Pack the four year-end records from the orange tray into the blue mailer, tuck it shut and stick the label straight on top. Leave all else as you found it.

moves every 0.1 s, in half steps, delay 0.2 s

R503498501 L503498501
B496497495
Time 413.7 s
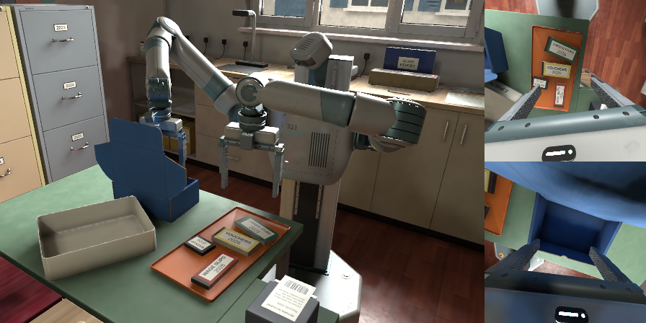C525 R436641536500600500405500533128e428541614 L505624468500600500595500467128e588569452

B487489483
B475479467
B465471455
B459467447
B458467446
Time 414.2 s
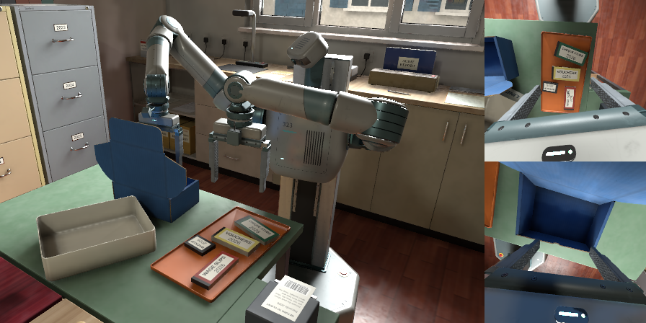C525 R430641554500600501408500539128e428541628 L495624480500600501592500461128e578569457

B463470451
B472477462
B483486477
hold
hold
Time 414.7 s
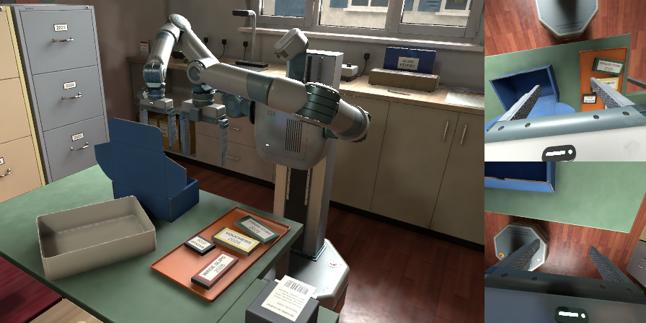C525 R419641604500600499416501555128e431540681 L470623521501600500584499445128e546569484

hold
hold
hold
hold
hold
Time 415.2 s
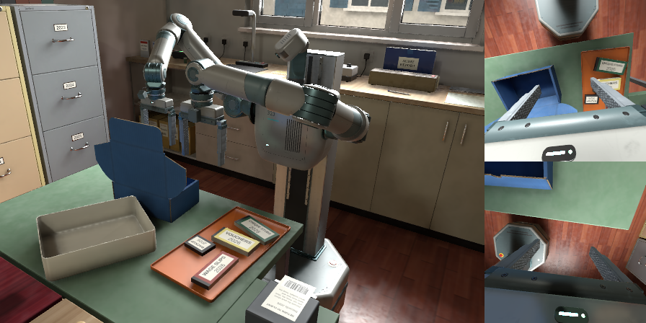C525 R419641603500600500416500555128e431541681 L470624520500600500584500445128e546569484

hold
hold
hold
hold
L518508491500488500496
L533518480500476500490
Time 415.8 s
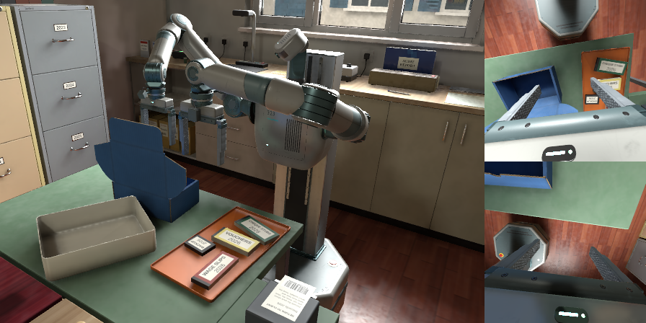C525 R419641604500600500416500555128e431541681 L470624520500600500584500445128e546569484

L547528468500464500500
L554534463500456500494
L558536461500452500500
L559536460500452500494
L559536460500452500500
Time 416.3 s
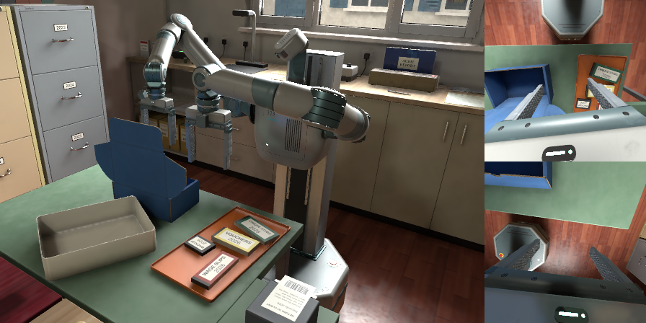C525 R419641603500600500416500555128e431541681 L476628516500600500592500461112e552570480

L559536460500452500494
L559538460500452500500e563508474
L559538460500452500494e564508476
L559536460500454500500
L559536460500454500494
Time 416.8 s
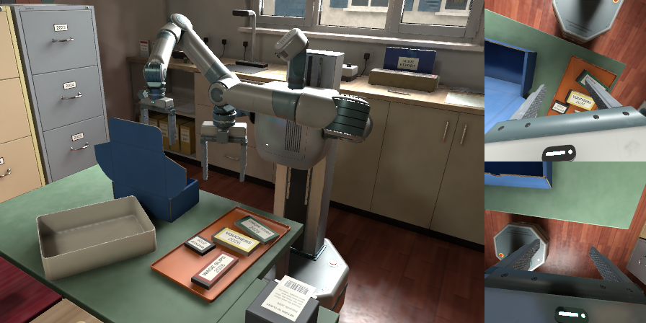C525 R419641603500600500416500555128e431541681 L488636507500600500600500496100e566573473

L559536460500452500500
L559536460500452500494
L559536460500452500500
L559536460500452500494
L558536461500454500500
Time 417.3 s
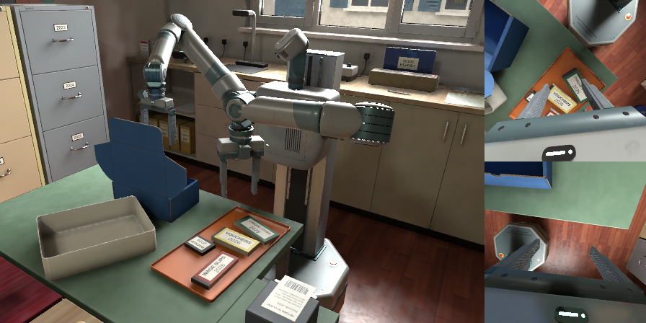C525 R419641603500600500416500555128e431541681 L500644498500600500595500531082e580576468

L556538462500456500500
L544540471500466500500
L531542481500478500500e526518494
L517530493
L507514497
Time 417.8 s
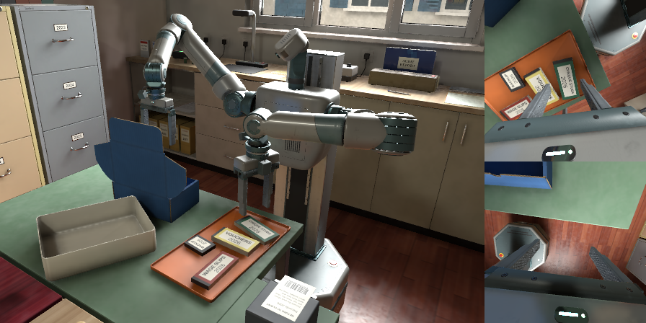C525 R419641603500600500416500555128e431541681 L511653490500600500580500560076e593581465

L504502498500498500500
hold
hold
hold
L501498502
L501506502
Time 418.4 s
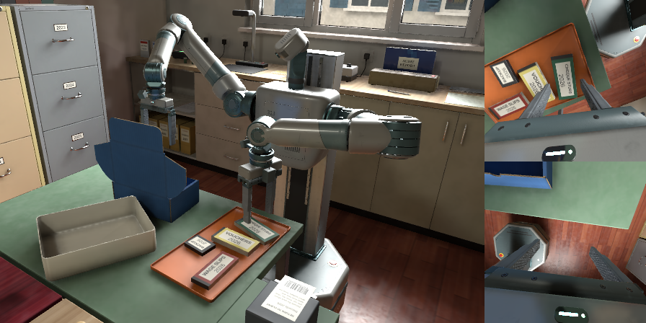C525 R419641603500600500416500555128e431541681 L513657489500600500577500564076e594582464

L502520504
L503536503
L504550505
L503552503
L505548502
L503534501498500501500
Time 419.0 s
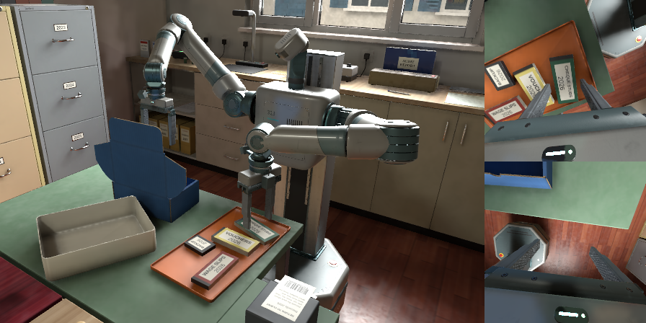C525 R419641603500600500416500555128e431541681 L513663489500600500577500564076e594585464

L503518501
hold
L503500501500500500500
hold
L503498501500500500479
hold
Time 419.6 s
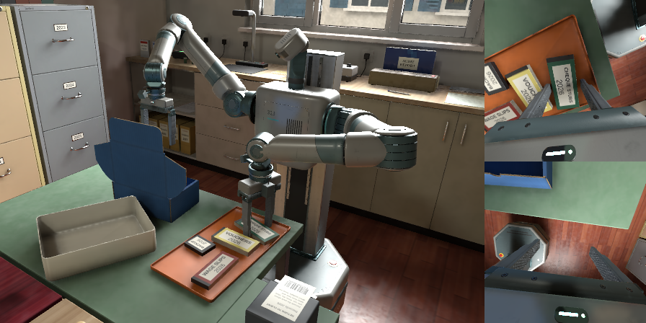C525 R419641604500600500416500555128e431541681 L513669490500600500577500564076e593589463

hold
hold
hold
L502498499500500500493
hold
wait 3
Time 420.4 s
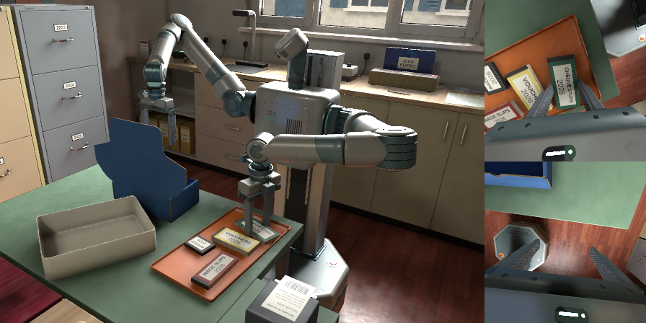C525 R419641603500600500416500555128e431541681 L514669489500600500577500564061e593589463

hold
L503496501
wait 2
L503476501
L501454502
L492438506500496500500
L477436514500494500500e479458511
L452444526500486500500
L429450538500482500500
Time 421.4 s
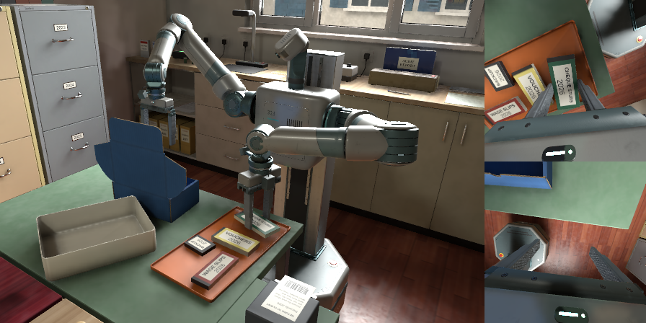C525 R419641603500600500416500555128e431541681 L512660490500600500576500565061e592584464

L408456549500476500500
L395456556500472500500
L391456560501470502500e382464540
L389456561499470503500
L386458560499472503500
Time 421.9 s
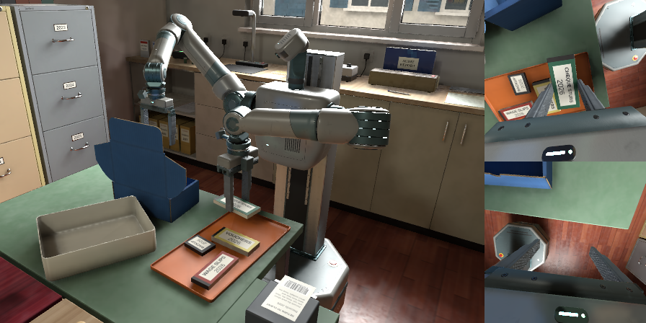C525 R419641603500600500416500555128e431541681 L493651500501600500563499577061e572576470

L385464562499476503500
L383472563501482502500
L381480564501486502500
L381488564
L381494562499496503500
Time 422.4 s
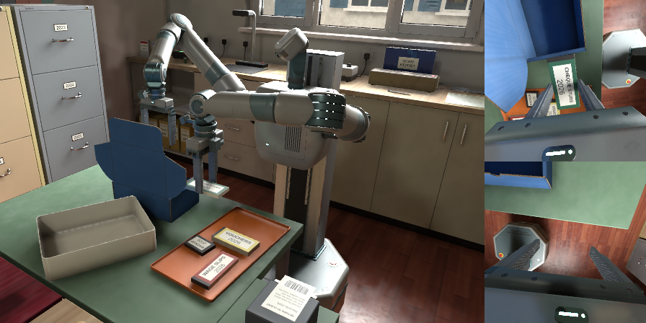C525 R419641604500600500416500555128e431540681 L471644512501600500550500586061e552572479

L381498562
L382500561e392514594
L391504560
L403506553
L422514543499500503500
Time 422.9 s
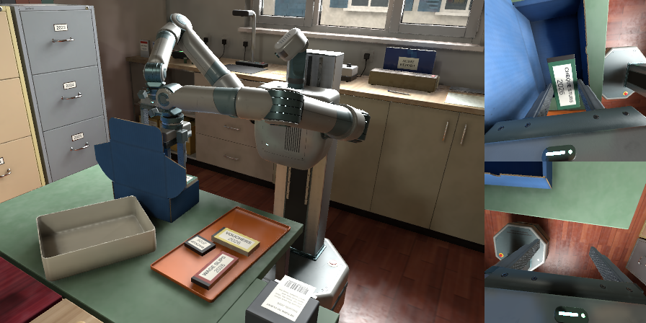C525 R419641604500600500416500555128e431540681 L445643525501600500548499588061e528574496

L445522529
L470518517
L488510507
hold
hold
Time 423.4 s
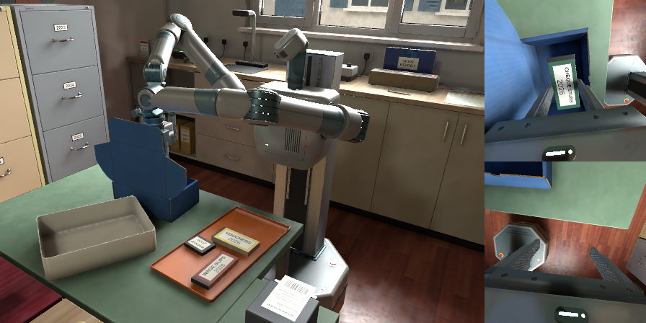C525 R419641603500600500416500555128e431540681 L431647533500600500548500588061e514578511

hold
L503520501
L502544499
L502578499
L502596499
L503592501
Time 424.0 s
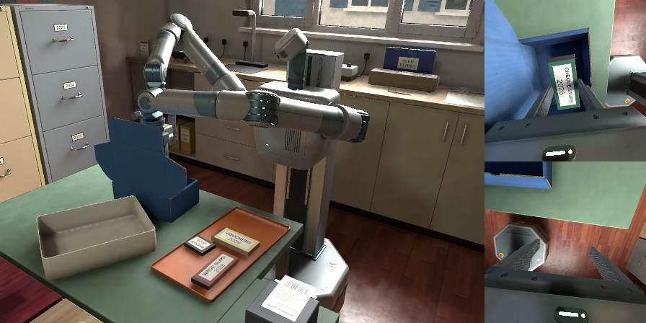C525 R419641604500600500416500555128e431540681 L431652533500600500548500588061e513582511

L503574501
L503544501
L504520500500500500513
L503504501
hold
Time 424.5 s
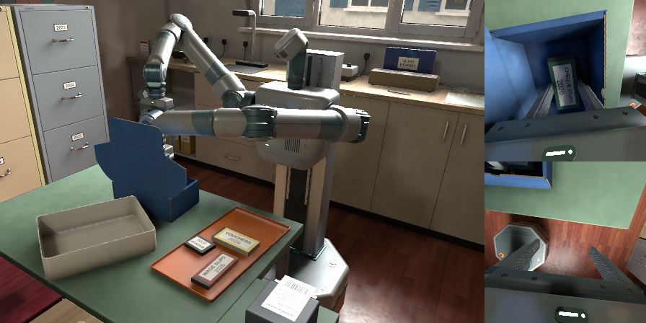C525 R419641603500600500416500555128e431540681 L431668533500600500548500588061e512591509

hold
hold
hold
L504476500
L506452500
L515420494
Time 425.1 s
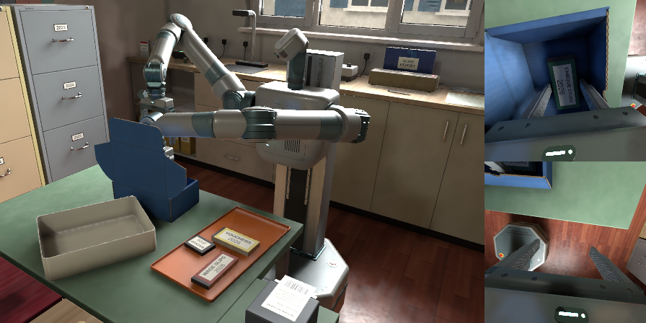C525 R419641603500600500416500555128e431540681 L431669533500600500548500588074e512591509

L525402487
L540400481500496500500
L552412479500490500500
L569436474500480500500
L585458469500472500500
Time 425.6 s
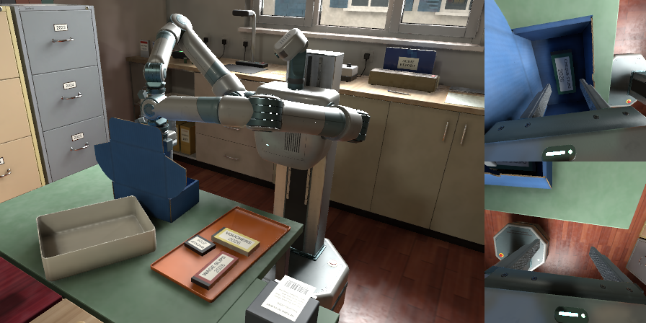C525 R419641604500600500416500555128e431540681 L435652531500600500547500588074e516582507

L602478464500464500500e581460434
L611488461502458499500e589462433
L615494459501454497500
L614496455501454497500
L603498447501454497500
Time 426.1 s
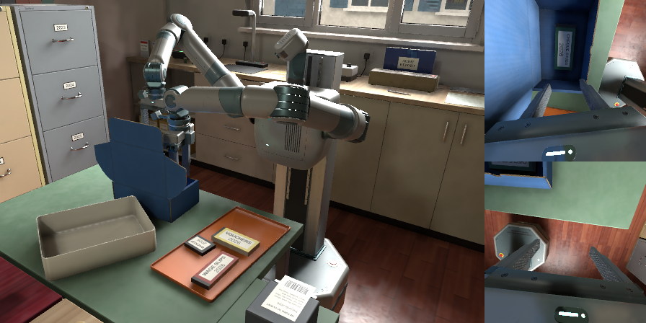C525 R419641603500600500416500555128e431541681 L454645523499600499525501597074e531571494

L593500436502454499500
L577504423502454499500
L563506411500454500497
L547510399499454498500
L533510391499454498500
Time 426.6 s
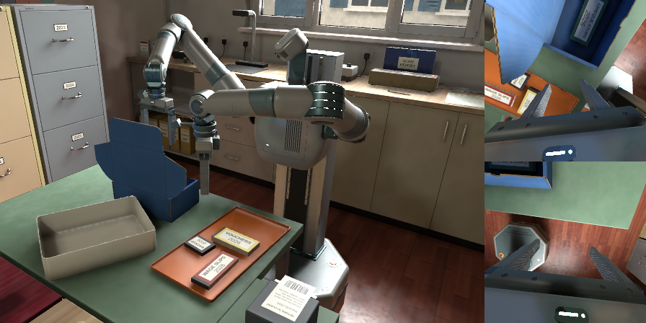C525 R419641603500600500416500555128e431541681 L473645510500600500491500600072e551567482

L526512383499454498500
L522512381500454500500
L521514379498454501500e531516481
L521514379498454501500e524516484
L521512377498454501500
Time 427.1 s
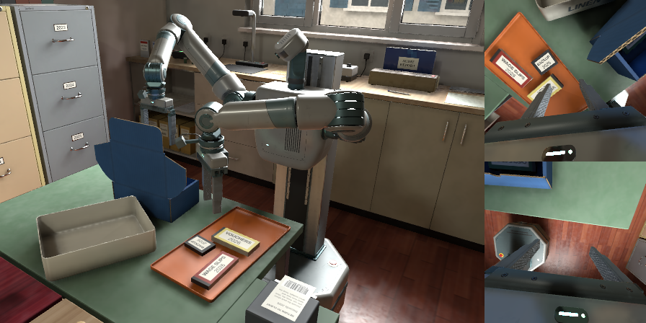C525 R419641603500600500416500555128e431541681 L480648486501600501458500591071e562570475

L521512377498454501497
L521514377498454501500
L520514381498454501500
L518512395498460501500
L514514414497466499500
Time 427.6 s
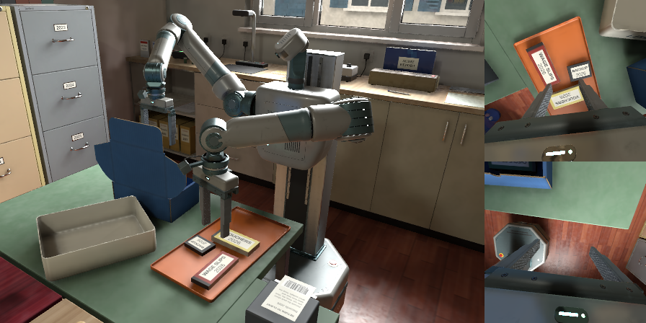C525 R419641603500600500416500555128e431541681 L483651460500600501430500571068e567574472

L511520442497478499500
L507526465498486501500
L506520482
L504512494
hold
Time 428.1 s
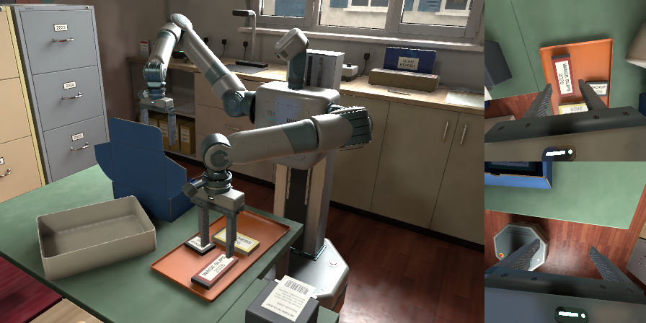C525 R419641604500600500416500555128e431541681 L485656445500600500417500556068e566579471

hold
hold
hold
L502510499
L502526499
L503544501
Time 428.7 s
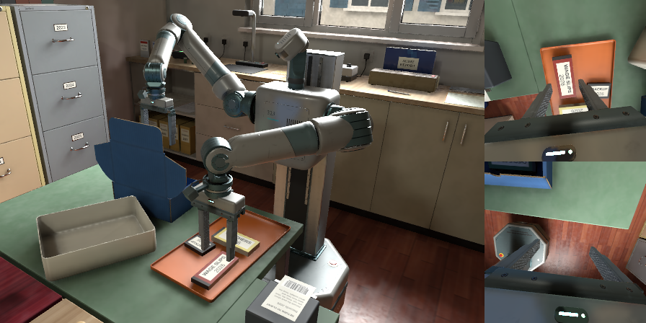C525 R419641603500600500416500555128e431541681 L485657445500600500417500555068e566580470

L503552501
L503550501
L503542501
L501524502500500500500
L503512501
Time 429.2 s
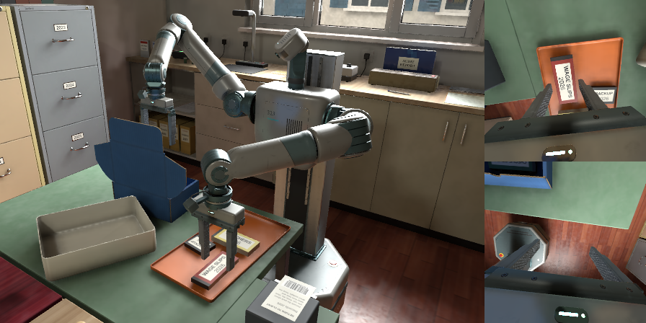C525 R419641603500600500416500555128e431541681 L485666445500600500417500555068e566585469

hold
hold
L503498501500500500480
hold
hold
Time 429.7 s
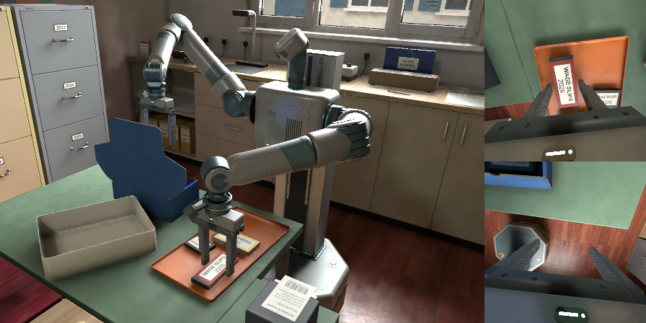C525 R419641603500600500416500555128e431541681 L485669445500600500417500555068e566586469

hold
hold
L503498501500500500493
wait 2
L502476499
L501456502
L500440511500504500500e497468510
L500440526500508500500e500462511
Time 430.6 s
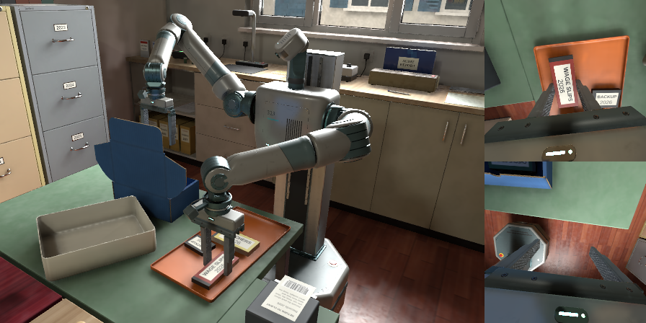C525 R419641603500600500416500555128e431541681 L486668445501600500417500555054e566586469

L499450550500518500500
L498460574500526500500
L497468598500536500500
L495468614500542500500
L495468623502544499500
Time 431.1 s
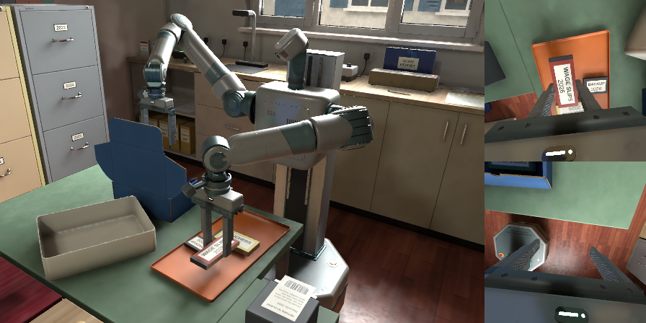C525 R419641603500600500416500555128e431541681 L485657454501600500423501564054e568577471

L494468628503546501500
L493468630503546501500
L493470630502546499500
L493470630502546499500e472470522
L492470627502546499500
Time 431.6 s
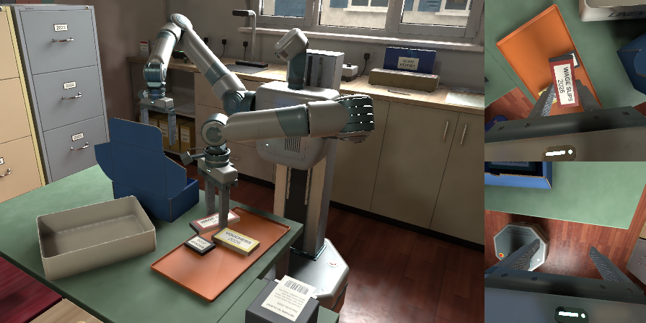C525 R419641604500600500416500555128e431541681 L483651477500600499445501584054e568572473

L483470622502546499500
L473474613502546499500
L455478601500546500500
L440484590501546502500
L422490578501546502500
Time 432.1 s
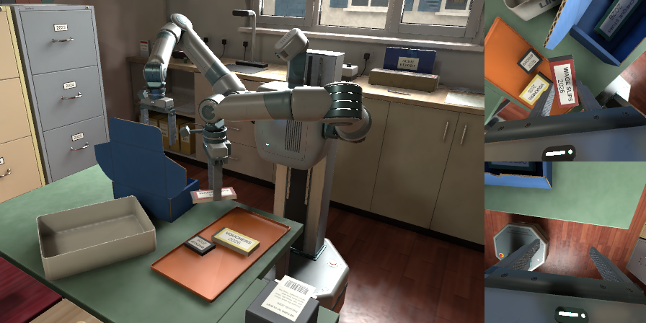C525 R419641604500600500416500555128e431541681 L479645506501600500480501598054e557565480

L406494567501546502500
L392498558500546500500
L385500552500546500500
L382502549501546502500
L381500547501544502500
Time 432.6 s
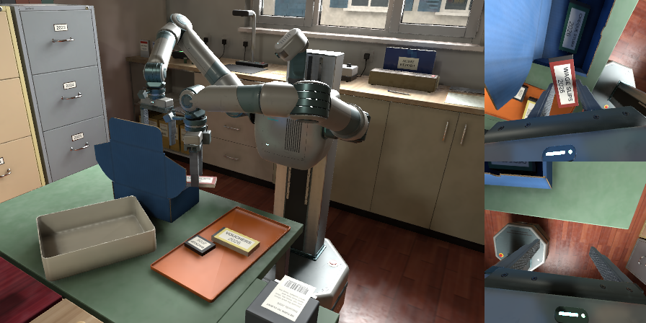C525 R419641603500600500416500555128e431540681 L460643521501600500514500599054e536570491

L390502543499542503500
L401506538499536503500
L424514531499526503500
L445522523499514503500
L469518513499506503500
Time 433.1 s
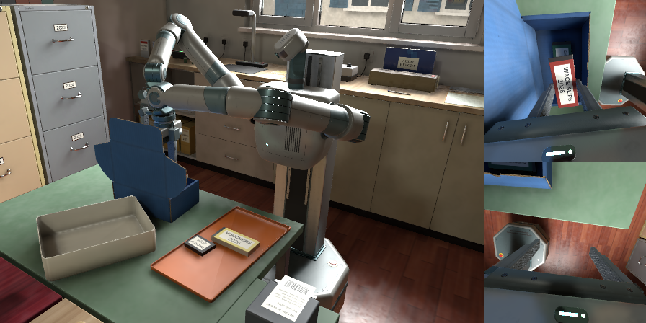C525 R419641604500600500416500555128e431540681 L436644530501600500544499590054e516577508

hold
hold
hold
hold
L503516501
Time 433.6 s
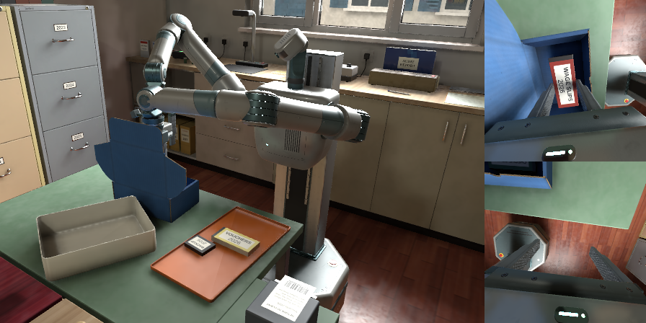C525 R419641603500600500416500555128e431540681 L431647533500600500547500588054e513580511

L503538501
L504566500e493532494
L504580500
L503578501
L503564501
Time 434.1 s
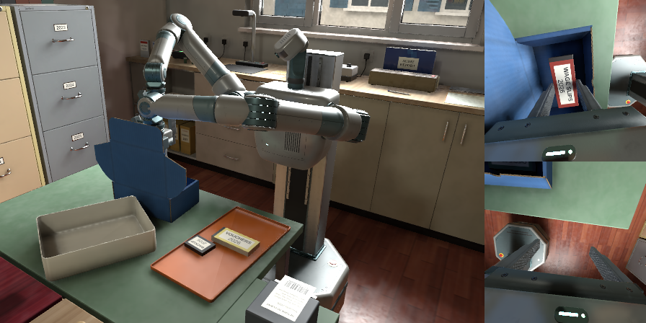C525 R419641604500600500416500555128e431540681 L431657533501600500547500588054e513584510

L503538501
L503516501501500502513
hold
L503500501500500500500
hold
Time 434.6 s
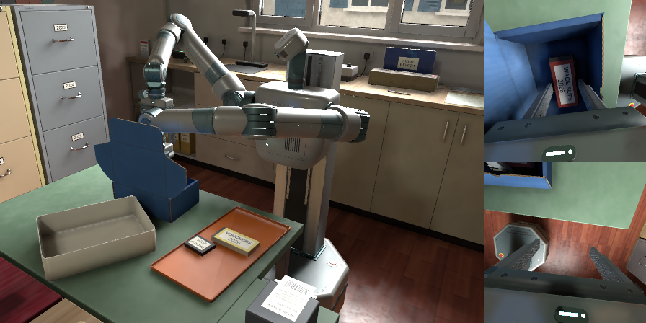C525 R419641604500600500416500555128e431540681 L431665533500600500547500588067e512589509

L503498501
hold
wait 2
L504478498
L506454498
L517426493
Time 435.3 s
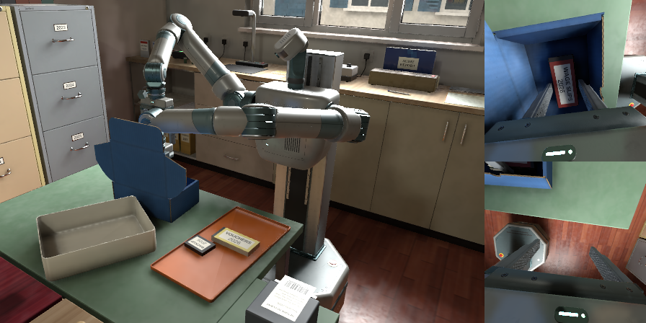C525 R419641603500600500416500555128e431540681 L431665533501600500547500588067e512589509

L528410489
L542410481
L554426473
L570450465
L586470456
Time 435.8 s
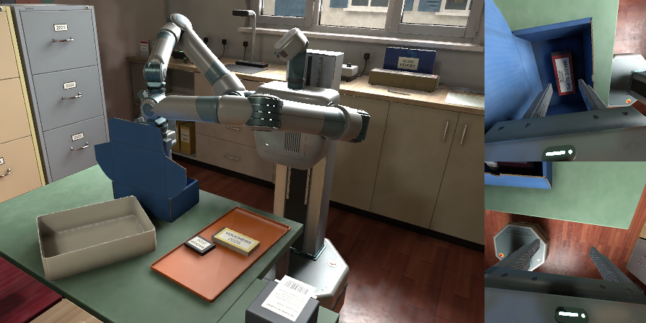C525 R419641604500600500416500555128e431540681 L435650530500600500547500588067e518578505

L600484448
L609490444
L613494438
L614498436e603488430
L609502429500502500500e603494434
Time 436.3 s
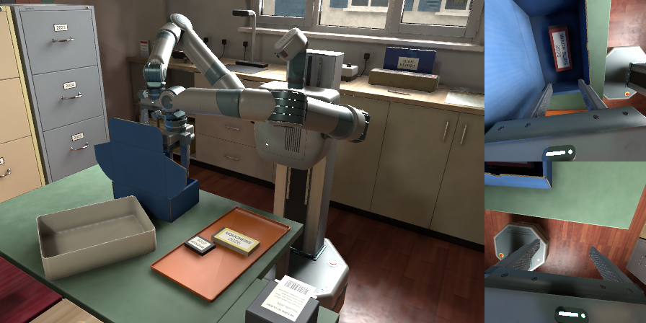C525 R419641603500600500416500555128e431540681 L452645521500600500547500588067e532574493

L604506422500504500503e602500438
L599510414501506497500
L592516408501508497500
L586520404501508497500
L580522400499510498500
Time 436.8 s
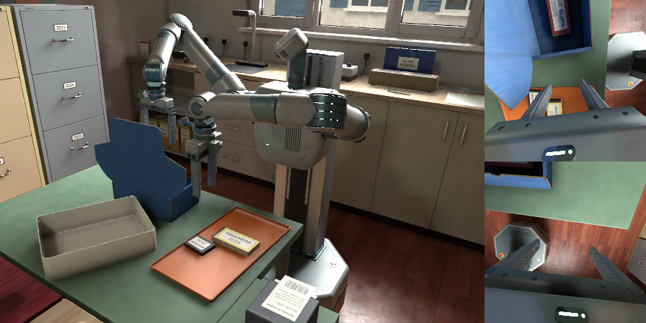C525 R419641603500600500416500555128e431540681 L474646506499600500549501587070e555572478

L577522399500510500500
L574522400500510500503
L566520412500508500500e571522477
L554520430499506498500
L537524452
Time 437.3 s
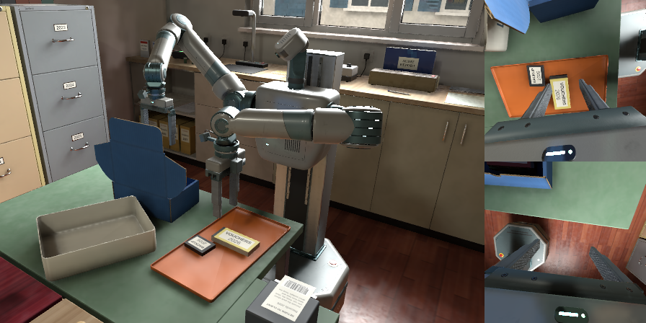C525 R419641603500600500416500555128e431541681 L491650484500600500555500583072e574579468

L521528472
L512522487498502501500
hold
hold
L503500501
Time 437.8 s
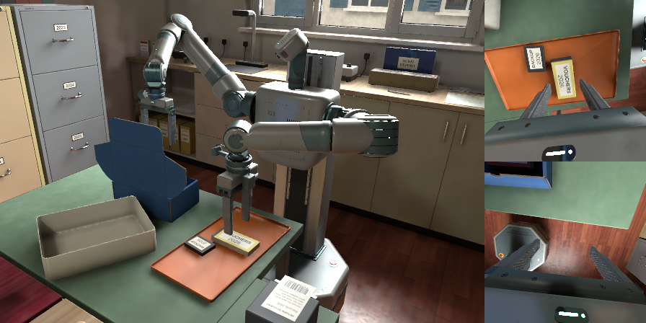C525 R419641603500600500416500555128e431541681 L498656474500600500558500582073e582582466

hold
hold
L503512501
L503526501
L503544501
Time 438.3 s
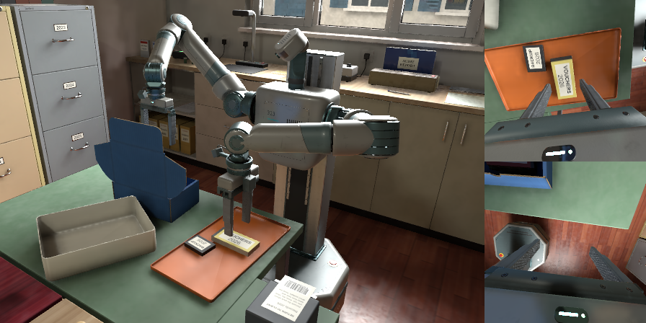C525 R419641603500600500416500555128e431541681 L498657474500600500558500582073e583583466

L502552499
L502550499
L503542501
L503524501
hold
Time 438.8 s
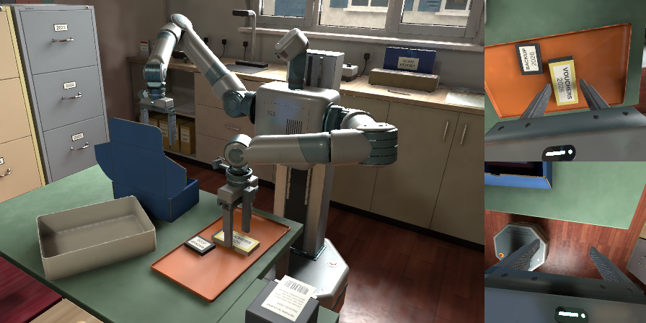C525 R419641603500600500416500555128e431541681 L498666474500600500558500582073e582587465

hold
L503500501
L503500501500500500480
hold
hold
hold
